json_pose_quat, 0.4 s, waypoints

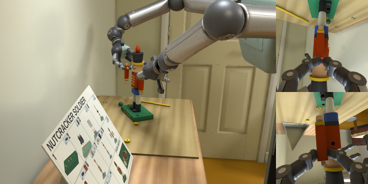R 595 -267 220, -21 83 -51, -97 -26 -2, 11, tips 0 -15 144, 23 78 145, 0 14 146, -23 84 143. L 525 -113 212, 26 -82 -50, 96 30 2, 0, tips 0 10 145, 23 -100 131, 0 -8 147, -23 -102 130. Base. Camera 668 1179 590, -8 -94 -32, -100 8 2
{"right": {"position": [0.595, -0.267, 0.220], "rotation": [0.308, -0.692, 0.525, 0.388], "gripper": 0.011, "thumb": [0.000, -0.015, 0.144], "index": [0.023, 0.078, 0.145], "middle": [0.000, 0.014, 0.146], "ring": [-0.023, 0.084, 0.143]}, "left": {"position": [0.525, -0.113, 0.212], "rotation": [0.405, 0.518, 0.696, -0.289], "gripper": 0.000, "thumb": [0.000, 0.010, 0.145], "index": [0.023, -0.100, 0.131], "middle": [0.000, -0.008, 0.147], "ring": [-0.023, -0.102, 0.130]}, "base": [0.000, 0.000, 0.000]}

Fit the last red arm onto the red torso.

{"right": {"position": [0.570, -0.265, 0.195], "rotation": [0.293, -0.707, 0.500, 0.406], "gripper": 0.000, "thumb": [0.000, 0.011, 0.130], "middle": [0.000, -0.027, 0.119], "ring": [-0.023, 0.089, 0.140]}, "left": {"position": [0.514, -0.112, 0.210], "rotation": [0.409, 0.510, 0.700, -0.286], "thumb": [0.000, -0.004, 0.139], "index": [0.023, -0.095, 0.135], "middle": [0.000, 0.011, 0.138], "ring": [-0.023, -0.096, 0.135]}, "base": [0.000, 0.000, -0.001]}
